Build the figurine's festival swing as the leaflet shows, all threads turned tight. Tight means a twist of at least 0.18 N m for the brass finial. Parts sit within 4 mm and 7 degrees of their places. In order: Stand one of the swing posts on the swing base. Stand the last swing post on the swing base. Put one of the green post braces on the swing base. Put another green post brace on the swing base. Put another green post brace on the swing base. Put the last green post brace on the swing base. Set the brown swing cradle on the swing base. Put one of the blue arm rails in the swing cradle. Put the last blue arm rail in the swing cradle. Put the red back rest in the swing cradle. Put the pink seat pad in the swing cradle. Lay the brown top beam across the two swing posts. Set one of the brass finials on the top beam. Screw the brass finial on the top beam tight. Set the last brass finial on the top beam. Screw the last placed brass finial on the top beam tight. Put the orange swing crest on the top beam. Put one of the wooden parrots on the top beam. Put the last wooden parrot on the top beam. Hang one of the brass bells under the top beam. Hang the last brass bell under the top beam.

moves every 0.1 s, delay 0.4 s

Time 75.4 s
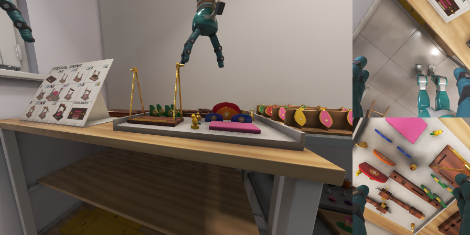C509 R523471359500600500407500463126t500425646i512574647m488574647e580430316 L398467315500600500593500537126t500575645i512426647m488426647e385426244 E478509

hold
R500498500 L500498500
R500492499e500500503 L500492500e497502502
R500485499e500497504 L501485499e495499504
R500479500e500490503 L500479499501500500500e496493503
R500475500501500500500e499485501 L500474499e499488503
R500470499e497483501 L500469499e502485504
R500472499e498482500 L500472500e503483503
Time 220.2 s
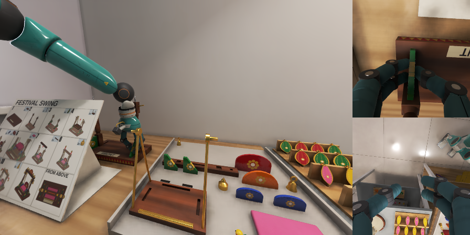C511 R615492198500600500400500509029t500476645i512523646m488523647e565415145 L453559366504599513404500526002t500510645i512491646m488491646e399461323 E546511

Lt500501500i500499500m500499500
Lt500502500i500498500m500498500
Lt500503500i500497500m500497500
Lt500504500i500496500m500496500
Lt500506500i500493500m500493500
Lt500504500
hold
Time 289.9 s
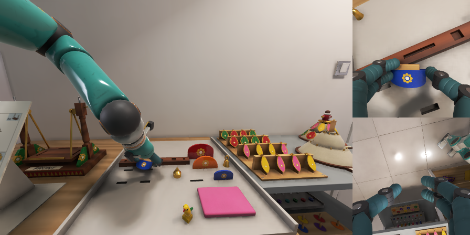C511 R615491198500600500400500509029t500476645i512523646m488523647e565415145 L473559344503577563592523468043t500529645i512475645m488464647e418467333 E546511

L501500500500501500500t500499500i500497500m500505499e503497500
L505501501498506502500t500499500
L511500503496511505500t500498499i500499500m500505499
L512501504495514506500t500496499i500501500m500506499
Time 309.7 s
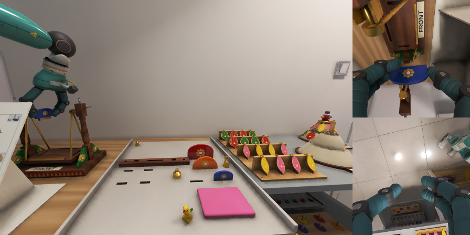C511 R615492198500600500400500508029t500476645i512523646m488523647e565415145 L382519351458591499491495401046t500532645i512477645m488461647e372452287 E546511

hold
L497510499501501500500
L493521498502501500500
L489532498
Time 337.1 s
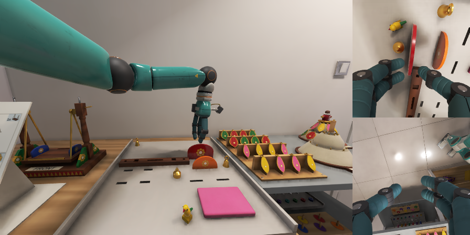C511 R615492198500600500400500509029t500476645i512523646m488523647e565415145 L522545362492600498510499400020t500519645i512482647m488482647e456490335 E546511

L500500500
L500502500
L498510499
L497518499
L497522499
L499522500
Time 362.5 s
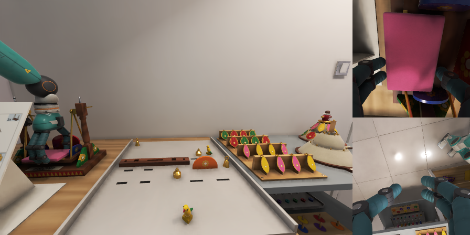C511 R615492198500600500400500509029t500476645i512523646m488523647e565415144 L388555350500600498494502600076t500547646i512453647m488453647e378447295 E546511

hold
L497498499506500501500
L494496497513500501500t500495500i500504500m500504500
L493495496515500501500t500487500i500512500m500512500
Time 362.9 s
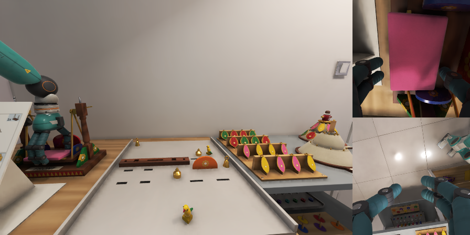C511 R615492198500600500400500509029t500476645i512523646m488523647e565415144 L388555350500600498494502600086t500552646i512450647m488450647e378447295 E546511

L493495496513500500500t500488500i500512500
L493496498514500500500i500510500m500511500
L492497499514500501500t500496500m500505500
L495498500510500500500t500497500i500503500m500503500
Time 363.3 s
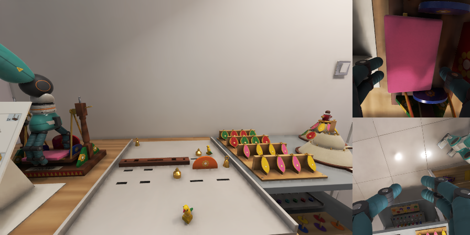C511 R615492198500600500400500509029t500476645i512523646m488523647e565415144 L387554349499600507494493600084t500551646i512450647m488450647e377445290 E546511

L498499503505500500500i500503500m500502500e503494502
L499501505503500500500i500501500m500501500e504496506
L499502506
L499502505501500500500
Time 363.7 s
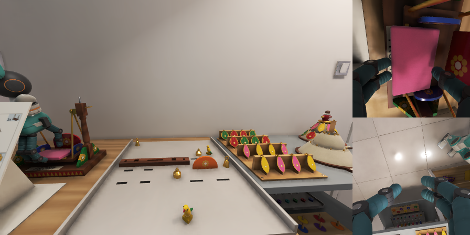C511 R615492198500600500400500509029t500476645i512523646m488523647e565415144 L383552349498596528494472596060t500540646i512462647m488462647e376441283 E546511

L500500505502500500500
L500500506
L500501507502500500500
L499501508
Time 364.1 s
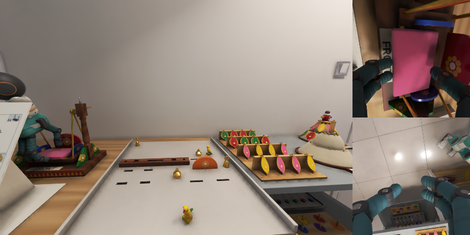C511 R615492198500600500400500509029t500476645i512523646m488523647e565415145 L383553351498594533494467594057t500538646i512464647m488463647e377440284 E546511

L499501507
L500500507
L500500506
hold
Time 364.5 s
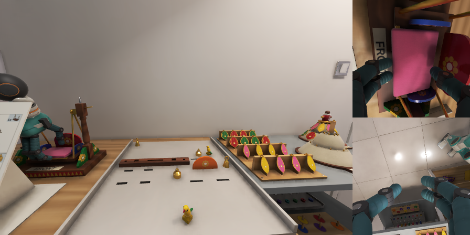C511 R615492198500600500400500509029t500476645i512523646m488523647e565415145 L383553353499593535494464593057t500538646i512464647m488463647e377440286 E546511

hold
hold
hold
hold
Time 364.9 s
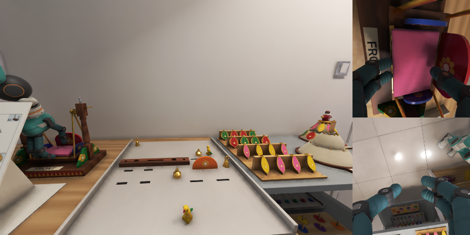C511 R615492198500600500400500509029t500476645i512523646m488523647e565415145 L382553356498593536494464593057t500538646i512464647m488463647e377441287 E546511

L499500502
L499500504
hold
hold
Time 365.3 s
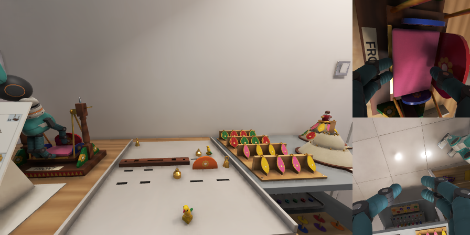C511 R615492198500600500400500509029t500476645i512523646m488523647e565415145 L382553356498593536494464593057t500538646i512464647m488463647e377441287 E546511

L500500501
hold
hold
hold
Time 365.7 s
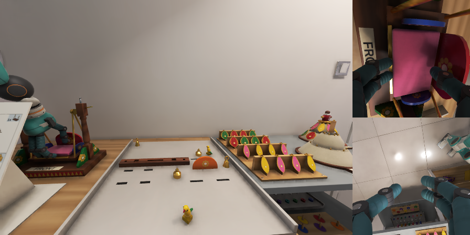C511 R615492198500600500400500509029t500476645i512523646m488523647e565415144 L382553357498593536494464593057t500538646i512464647m488463647e377442288 E546511

L500500503
L500500506
L500500505
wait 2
L500498499
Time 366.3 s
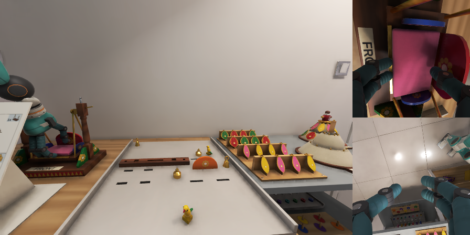C511 R615492198500600500400500509029t500476645i512523646m488523647e565415145 L382553358498593536494464593057t500538646i512464647m488463647e377442288 E546511

L500497499
hold
hold
hold
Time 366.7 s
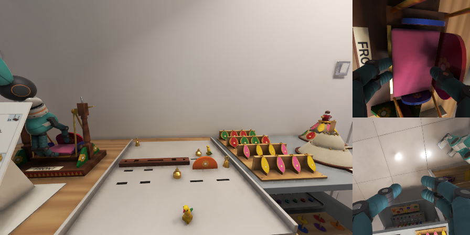C511 R615492198500600500400500509029t500476645i512523646m488523647e565415145 L382553359498593536494464593057t500538646i512464647m488463647e377442289 E546511

hold
L500500496499500500500
L500499491
L500498489498500500500
L500497490498500500500
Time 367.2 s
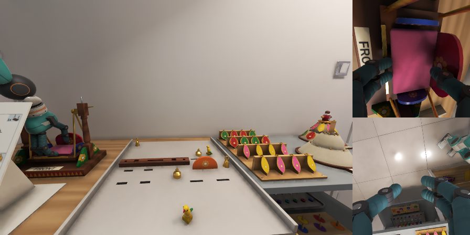C511 R615492198500600500400500509029t500476645i512523646m488523647e565415145 L382552359498593536494464593057t500538646i512464647m488463647e377442288 E546511

L500494492496500500500
L500489494493500500500
L501478497489500500500
L503467498486500499500
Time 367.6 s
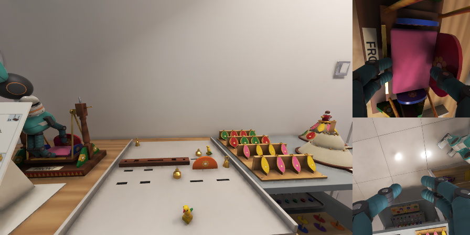C511 R615492198500600500400500509029t500476645i512523646m488523647e565415145 L382552356498594534494466594057t500538646i512464647m488464647e377441286 E546511

L505457499484500499500e498499494
L505451500485500499500e500499498
L504448501488500499500e501496498
L503446500492500500500e502494497
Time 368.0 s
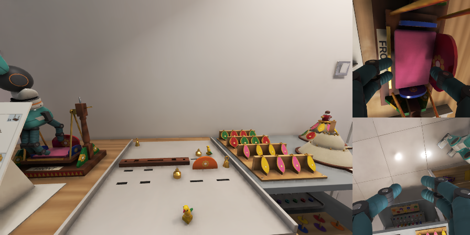C511 R615492198500600500400500509029t500476645i512523646m488523647e565415145 L382547353498597525494475597057t500538646i512464647m488464647e376440283 E546511

L502444500495500500500e502493493
L503444500t500496500i500504500m500504500e503492493
L512447500t500495500i500505500m500505500e503492495
L524453501t500495500i500505500m500505500e504493499
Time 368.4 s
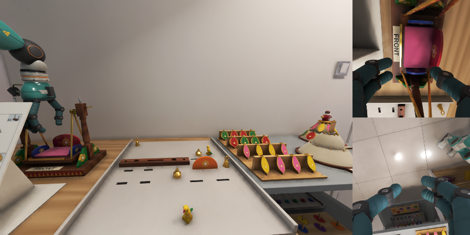C511 R615492198500600500400500509029t500476645i512523646m488523647e565415145 L384527352500600505493495600057t500538646i512464647m488464647e376439281 E546511

L539468501t500498500i500501500m500501500
L551483501t500496499i500503499m500503499
L558490501t500497500i500503500m500503500
L558492501t500496499
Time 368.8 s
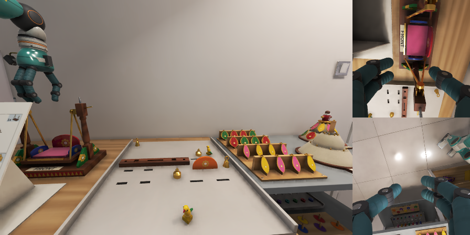C511 R614492198500600500400500509029t500476645i512523646m488523647e565415145 L387503352500600500494500600052t500535646i512466647m488466647e377436278 E546511

L558496501t500499500
L557501501e509510529
L554513501
L550526501
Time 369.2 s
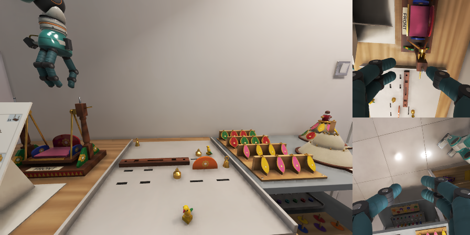C511 R615492198500600500400500509029t500476645i512523646m488523647e565415145 L407493353499600500493500600044t500531645i512470646m488469646e380434282 E546511

L544537501
L538543501
L535546500
L535546500
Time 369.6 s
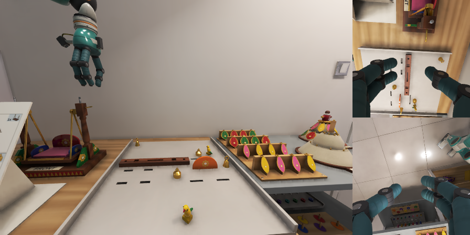C511 R615492198500600500400500509029t500476645i512523646m488523647e565415145 L431493353499600500493500600042t500530645i512471647m488471647e384437295 E546511

L535546501500501499500
L535547501
L535547500
L534546500
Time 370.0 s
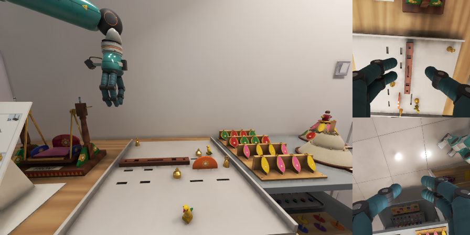C511 R615492198500600500400500509029t500476645i512523646m488523647e565415144 L448511353499600500493500600042t500530645i512471647m488471647e390444308 E546511

L533543501
L531540501e524533519
L523531500e520523513
L515520500
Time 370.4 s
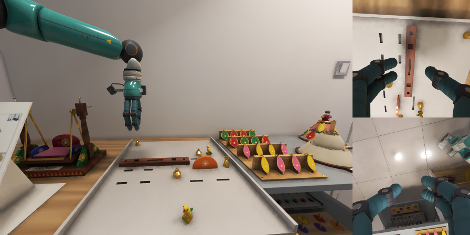C511 R615492198500600500400500509029t500476645i512523646m488523647e565415144 L464531353500600500494500600042t500530645i512471647m488471647e397459321 E546511

L507510500
hold
L500500500
hold
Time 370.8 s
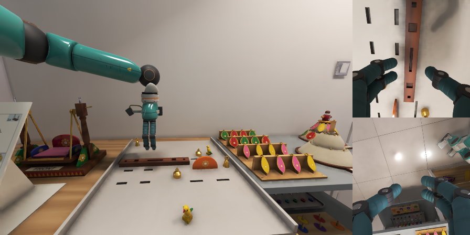C511 R615492198500600500400500509029t500476645i512523646m488523647e565415144 L476547353500600500494500600042t500530645i512471647m488471647e407473329 E546511

L500501500
L500508500
L500516500
L500522499
L500523500501501500500
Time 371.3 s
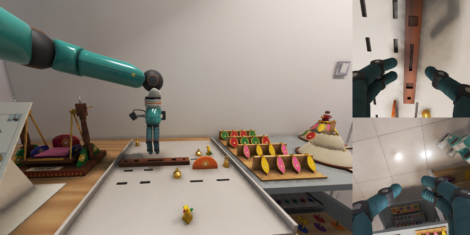C511 R615492198500600500400500509029t500476645i512523646m488523647e565415145 L478550354500600500494500600042t500530645i512471647m488471647e409475330 E546511

L500521500
L499517500
L500513500
L500510500
